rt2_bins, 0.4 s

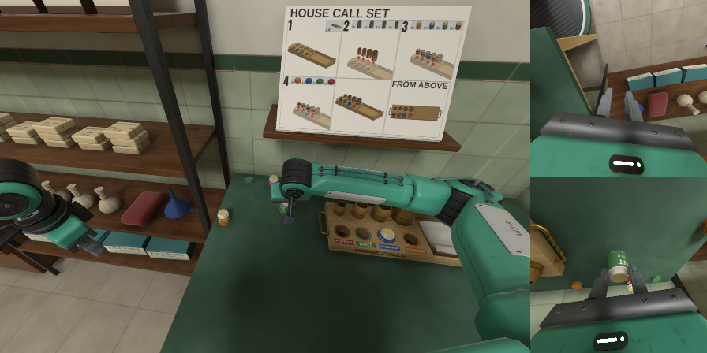R 585 -143 916, 43 -3 -90, 10 99 1, 37. L 438 340 999, 13 -1 -99, 59 81 7, 24. Base. Head -8 40. Camera 139 -10 1415, 76 -11 -65, -14 -99 0

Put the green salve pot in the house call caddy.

0 91 75 131 128 128 128 175 128 128 128 128 128 128 200 128 128 128 128 128
